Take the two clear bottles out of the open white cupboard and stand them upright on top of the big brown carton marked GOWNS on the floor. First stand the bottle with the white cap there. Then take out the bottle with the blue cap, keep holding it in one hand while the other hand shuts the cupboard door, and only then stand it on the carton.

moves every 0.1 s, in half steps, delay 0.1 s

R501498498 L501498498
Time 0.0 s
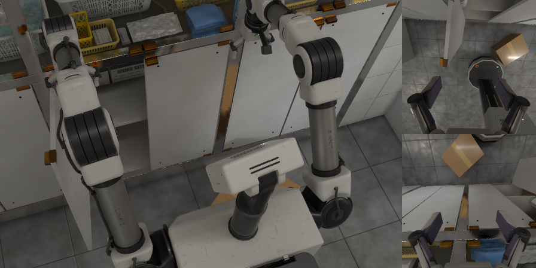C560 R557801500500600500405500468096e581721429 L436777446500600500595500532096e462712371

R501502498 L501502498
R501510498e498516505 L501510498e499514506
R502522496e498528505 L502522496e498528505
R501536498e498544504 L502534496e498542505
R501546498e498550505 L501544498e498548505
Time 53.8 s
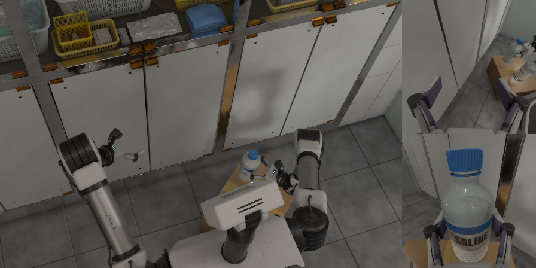C560 R579959485414509550550500586072e615874464 L464898473557551565575500434096e440798407

R545564483500514500500
R524560487500510500500
R510550493
R499538497
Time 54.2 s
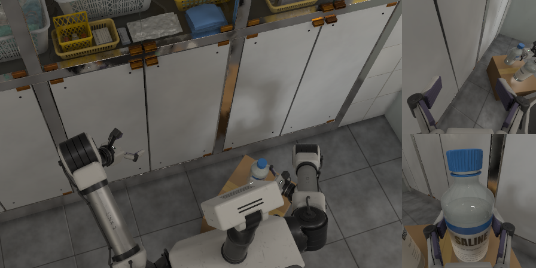C560 R588972483418509557557500582072e617888457 L464898473557551565575500434096e440798407

R496524498
R496510498
hold
hold
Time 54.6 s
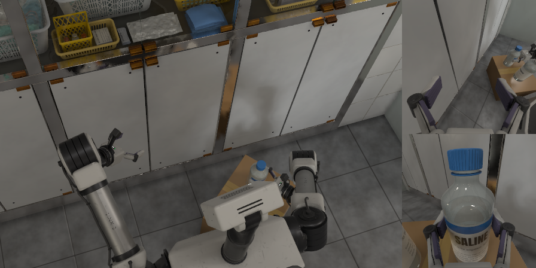C560 R588975483419508557558500582072e615894454 L464898473557550565575500434096e440798407

hold
hold
L500500500
L501500503
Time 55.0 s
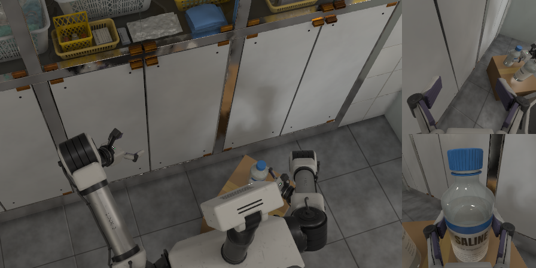C560 R588976483419508557558500582072e615894454 L464898473557550565575500434096e440799407

hold
hold
hold
R497504497500500500524
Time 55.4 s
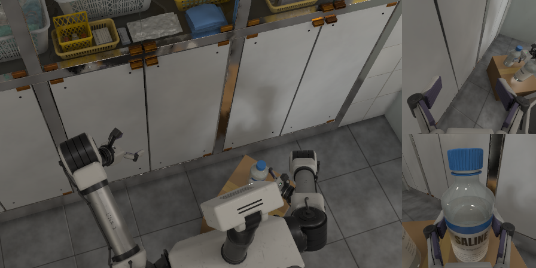C560 R588976483419508557558500582072e615894454 L464899473557550565575500434096e440799407

hold
R497500497500500500500
L501498498
R502498496
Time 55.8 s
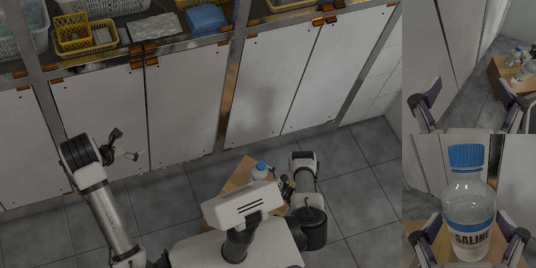C560 R588976482419509557558500582096e615895454 L464899473557551565575500434096e440799407

R511496490
R524494480
R539488472
R549484465
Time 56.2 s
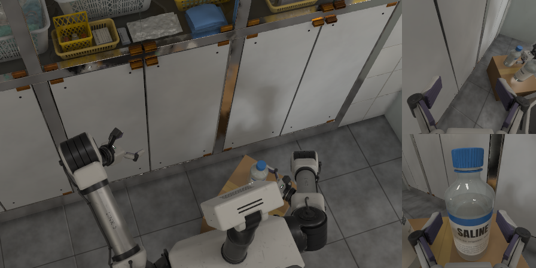C560 R590976480419509558558500582096e617894454 L464899473557551565575500434096e440799407

R550480463
R546478466
R537480473
R527484479
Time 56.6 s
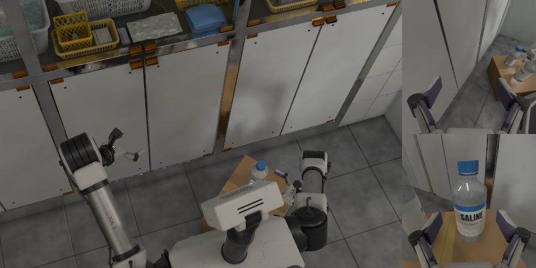C560 R600972473419509558558500581096e624892453 L464899473557551565575500434096e440799407

R514490489
hold
R501498498
hold
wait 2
